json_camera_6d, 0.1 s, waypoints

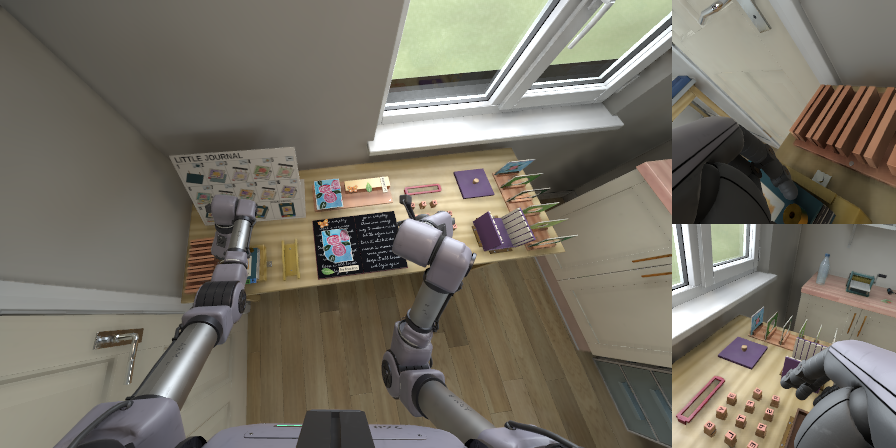R 234 -10 618, -8 -6 100, 98 -16 7, 96, tips 15 -12 123, 26 105 124, 5 106 125, -16 106 122, -40 102 103. L -402 105 855, 0 37 93, 35 -87 35, 12, tips 15 -27 124, 22 -66 125, 5 -43 74, -11 -40 66, -27 -37 59. Base. Camera 1722, 0 -37 -93
{"right": {"position": [0.234, -0.010, 0.618], "rotation": [-0.156, -0.985, -0.070, 0.985, -0.161, 0.065], "gripper": 0.096, "thumb": [0.015, -0.012, 0.123], "index": [0.026, 0.105, 0.124], "middle": [0.005, 0.106, 0.125], "ring": [-0.016, 0.106, 0.122], "little": [-0.040, 0.102, 0.103]}, "left": {"position": [-0.402, 0.105, 0.855], "rotation": [-0.937, -0.325, 0.130, 0.350, -0.868, 0.351], "gripper": 0.012, "thumb": [0.015, -0.027, 0.124], "index": [0.022, -0.066, 0.125], "middle": [0.005, -0.043, 0.074], "ring": [-0.011, -0.040, 0.066], "little": [-0.027, -0.037, 0.059]}, "base": [0.000, 0.000, 0.000]}

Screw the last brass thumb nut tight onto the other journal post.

{"right": {"position": [0.234, -0.010, 0.618], "rotation": [-0.156, -0.985, -0.070, 0.985, -0.161, 0.065], "gripper": 0.096, "thumb": [0.015, -0.012, 0.123], "index": [0.026, 0.105, 0.124], "middle": [0.005, 0.106, 0.125], "ring": [-0.016, 0.106, 0.122], "little": [-0.040, 0.102, 0.103]}, "left": {"position": [-0.402, 0.105, 0.854], "rotation": [-0.873, -0.454, 0.178, 0.487, -0.812, 0.321], "gripper": 0.005, "thumb": [0.015, -0.033, 0.124], "index": [0.022, -0.061, 0.125], "middle": [0.005, -0.043, 0.073], "ring": [-0.011, -0.040, 0.066], "little": [-0.027, -0.038, 0.059]}, "base": [0.000, 0.001, -0.001]}
